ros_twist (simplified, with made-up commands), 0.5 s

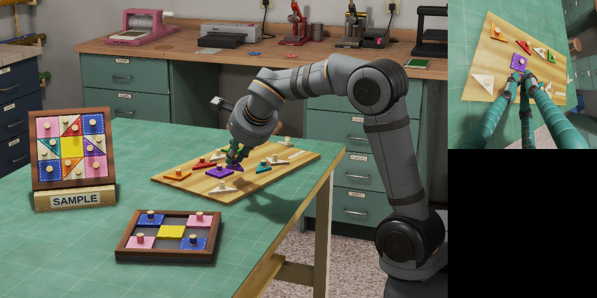R 564 -86 79, 48 -50 -72, 50 -52 69, 16. Camera 7 1317 641, 36 -87 -34, -93 -38 -2

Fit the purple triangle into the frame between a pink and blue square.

twist: {linear: {x: 0.009, y: 0.123, z: 0.006}, angular: {x: 0.00, y: -0.01, z: 0.94}}
gripper: {position: 0.000}
